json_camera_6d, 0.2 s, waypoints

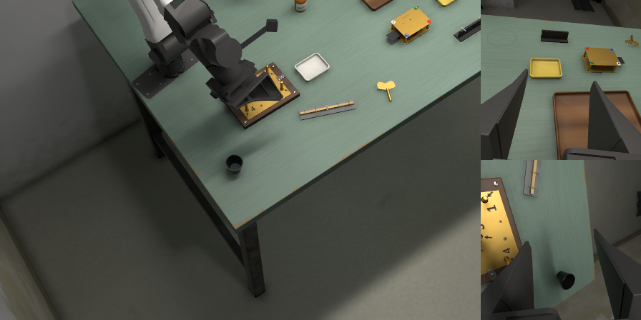R 63 -148 1439, 58 63 51, 42 31 -85, 75. L 440 -542 1622, 40 91 -10, -92 39 -9, 75. Camera 1352, -7 -44 -89
{"right": {"position": [0.063, -0.148, 1.439], "rotation": [0.700, -0.709, 0.087, 0.419, 0.309, -0.854], "gripper": 0.075}, "left": {"position": [0.440, -0.542, 1.622], "rotation": [0.041, -0.128, -0.991, -0.916, 0.392, -0.088], "gripper": 0.075}}

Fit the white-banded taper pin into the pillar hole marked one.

{"right": {"position": [0.094, -0.147, 1.448], "rotation": [0.584, -0.756, 0.295, 0.640, 0.206, -0.740], "gripper": 0.075}, "left": {"position": [0.440, -0.542, 1.622], "rotation": [0.041, -0.128, -0.991, -0.916, 0.392, -0.088], "gripper": 0.075}}
